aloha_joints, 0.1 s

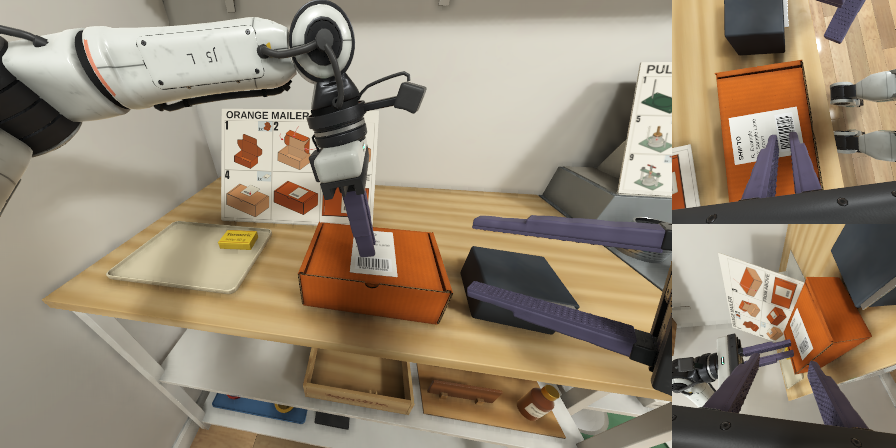R joints 160 78 -146 143 -61 17 91, 382 -79 176, 45 84 -31, -33 -16 -93, 70. L joints 122 32 -98 97 -57 82 -18, 438 61 119, 3 -26 -97, -99 -14 0, 17. Torso joints 204. Base. Head 17 34. Camera 155 26 351, 79 24 -57, 29 -96 0
[2.129, 0.555, -1.717, 1.687, -1.003, 1.423, -0.315, 0.13, 2.798, 1.354, -2.546, 2.496, -1.068, 0.297, 1.587, 0.55, 0.204, 0.000, 0.000, 0.000, 0.299, 0.601]

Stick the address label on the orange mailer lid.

[2.188, 0.648, -1.682, 1.665, -0.951, 1.544, -0.380, 0.37, 2.795, 1.348, -2.546, 2.495, -1.068, 0.292, 1.588, 0.55, 0.204, 0.000, 0.000, 0.000, 0.299, 0.601]
